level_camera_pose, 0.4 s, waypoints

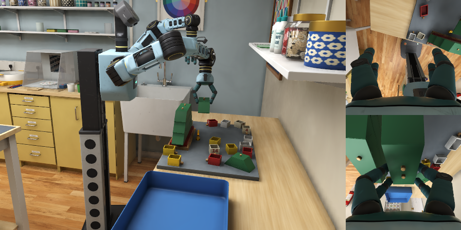R 158 324 1283, -2 95 -30, 99 -1 -11, 47, tips 18 -32 131, 19 32 131, -19 32 131, -19 -32 131. L 106 171 1611, 0 100 0, 5 0 -100, 112, tips 19 66 131, 19 -66 131, -19 -66 131, -19 66 131. Base. Camera 1417, 1 30 95, 100 -2 0
R540581571498595470599499489047t500500500i500500500m500500500r500500500 L526543653500600500505500400112t500500500i500500500m500500500r500500500 B500500500

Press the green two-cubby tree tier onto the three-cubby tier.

R529574565494595469598500479033t500512498i500482496m500481496r500519496 L527543653500600500505500400112
